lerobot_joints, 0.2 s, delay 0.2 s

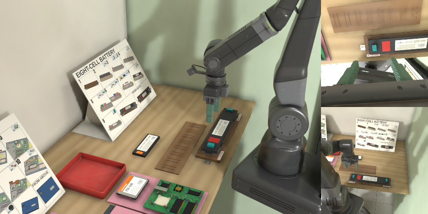R joints -24 6 124 0 49 8, 305 39 173, 0 0 -100, 28 -96 0, 70. Torso joints 456. Base. Camera -291 1043 842, 56 -67 -49, -77 -64 -1
{"j1.pos": -24.2, "j2.pos": 6.4, "j3.pos": 124.2, "j4.pos": 0.1, "j5.pos": 49.4, "j6.pos": 7.8, "grip.pos": 64, "t1.pos": 455.9, "forward.pos": 0.0, "left.pos": 0.0, "turn_left.pos": 0.0}

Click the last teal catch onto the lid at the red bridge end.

{"done": true}
